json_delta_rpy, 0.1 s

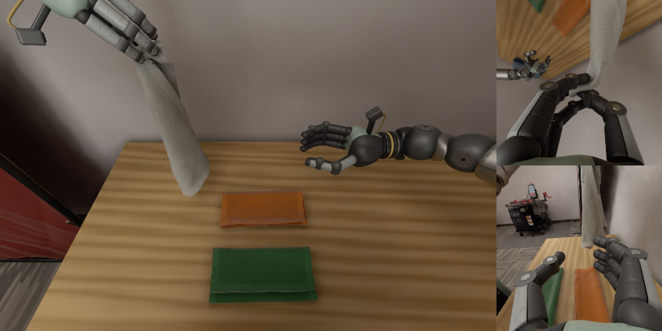R 488 -145 1089, 1 99 -12, 100 -1 1, 44, tips 0 -32 145, 23 30 147, 0 30 147, -23 30 147. L 531 166 1297, 28 -55 -79, 77 62 -16, 1, tips 0 5 143, 23 6 142, 0 -13 148, -23 10 142. Base. Head 0 49. Camera 137 -7 1444, 66 0 -76, 0 -100 -1

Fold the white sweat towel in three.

{"right": {"position": {"x": -0.2, "y": 1.2, "z": 0.7}}, "left": {"position": {"x": -0.6, "y": 0.9, "z": 0.1}}, "base": {"forward": -13.2, "left": 18.4, "turn_left": 0.0}}
